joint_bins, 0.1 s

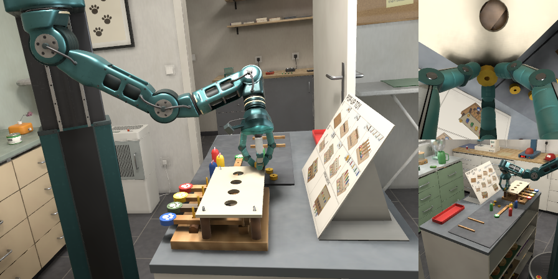R joints -72 49 60 -42 -107 -99, 310 487 112, -1 0 -100, -93 38 1, 20, tips 0 -20 152, 15 9 151, -15 9 152. Torso joints 678. Base. Camera 1151 66 466, -91 30 -28, 34 94 -10

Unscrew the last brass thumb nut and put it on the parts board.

130 119 147 141 144 90 9 128 128 128 127 127 128 128 128 128 128 128 128 128
